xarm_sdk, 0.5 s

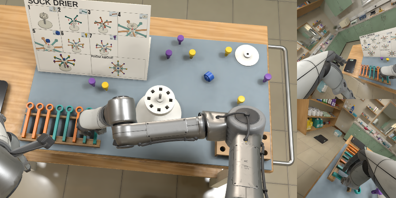R 593 -212 77, 0 0 -100, 71 71 0, 17, tips 16 34 134, 25 67 136, 6 68 135, -11 68 131. L 559 -49 483, 0 0 -100, -100 0 0, 104, tips 9 10 133, 25 -112 135, 6 -113 135, -11 -113 131. Base. Camera 258 -165 1165, 27 -23 -94, -64 -77 1
right.set_servo_cartesian([593.4, -211.9, 76.8, -179.8, -0.1, 135.0])
right.set_gripper_position(140)
right.move_thumb(15.8, 34.1, 134.2)
right.move_index(24.8, 66.9, 135.6)
right.move_middle(6.5, 67.7, 135.0)
right.move_ring(-11.3, 68.1, 131.4)
left.set_servo_cartesian([559.0, -49.4, 482.8, 179.9, 0.1, -90.0])
left.set_gripper_position(850)
left.move_thumb(8.8, 9.9, 133.1)
left.move_index(24.9, -112.5, 134.8)
left.move_middle(6.5, -112.6, 135.3)
left.move_ring(-11.4, -113.2, 131.3)
base.move(0.0, 0.0, 0.0)

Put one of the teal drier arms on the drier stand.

right.set_servo_cartesian([595.3, -213.7, 59.1, -179.8, -0.1, 135.0])
right.set_gripper_position(136)
right.move_thumb(15.7, 34.1, 134.2)
right.move_index(24.8, 67.1, 135.7)
right.move_middle(6.5, 67.5, 134.8)
right.move_ring(-11.3, 68.3, 131.4)
left.set_servo_cartesian([558.9, -49.5, 482.8, 179.9, 0.1, -90.0])
base.move(-0.1, -0.1, 0.0)
